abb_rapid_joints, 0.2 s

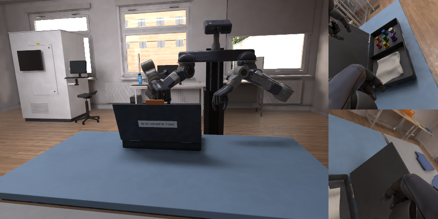R joints 48 66 -41 77 73 -93 -32, 561 -283 245, 2 5 -100, 70 71 5, 18, tips 15 24 124, 16 70 125, 6 43 74, -10 40 66, -21 39 60. L joints 36 66 -72 113 74 -77 -4, 396 14 194, 2 0 -100, -31 95 -1, 25, tips 15 -19 124, 15 -75 126, 6 -43 74, -10 -40 66, -21 -39 60. Torso joints 580. Base. Camera 1700 -75 470, -96 -18 -21, -18 98 -3
T_ROB_R: MoveAbsJ [47.7,65.5,-41.0,77.4,73.2,-93.4,-32.2], vmax, fine, tool0;
T_ROB_R: g_MoveTo 18.2;
T_ROB_R: Set_thumb [14.8,23.7,124.2];
T_ROB_R: Set_index [15.5,70.4,125.3];
T_ROB_R: Set_middle [6.4,43.3,74.2];
T_ROB_R: Set_ring [-9.7,40.1,66.2];
T_ROB_R: Set_little [-21.1,39.2,59.5];
T_ROB_L: MoveAbsJ [36.2,65.5,-72.0,112.6,73.6,-77.4,-3.5], vmax, fine, tool0;
T_ROB_L: g_MoveTo 24.6;
T_ROB_L: Set_thumb [15.1,-19.4,124.5];
T_ROB_L: Set_index [15.1,-74.7,125.8];
T_ROB_L: Set_middle [6.3,-43.3,74.1];
T_ROB_L: Set_ring [-9.9,-40.3,65.9];
T_ROB_L: Set_little [-21.1,-38.9,59.7];
Set_torso [579.7];
Set_base [0.0,0.0,0.0];

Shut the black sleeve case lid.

T_ROB_R: MoveAbsJ [48.2,68.1,-39.9,79.3,70.2,-92.5,-23.2], vmax, fine, tool0;
T_ROB_R: g_MoveTo 18.4;
T_ROB_R: Set_thumb [14.9,23.5,124.2];
T_ROB_R: Set_index [15.4,70.6,125.3];
T_ROB_R: Set_ring [-9.8,40.5,66.0];
T_ROB_R: Set_little [-20.9,39.1,59.6];
T_ROB_L: MoveAbsJ [40.4,66.0,-70.5,114.8,76.2,-79.7,-3.9], vmax, fine, tool0;
T_ROB_L: Set_thumb [15.2,-19.7,124.5];
T_ROB_L: Set_index [15.0,-74.7,125.8];
T_ROB_L: Set_middle [6.2,-43.3,74.1];
T_ROB_L: Set_ring [-10.0,-40.3,65.7];
T_ROB_L: Set_little [-21.6,-38.8,59.6];
Set_torso [578.8];
Set_base [0.1,0.2,0.0];
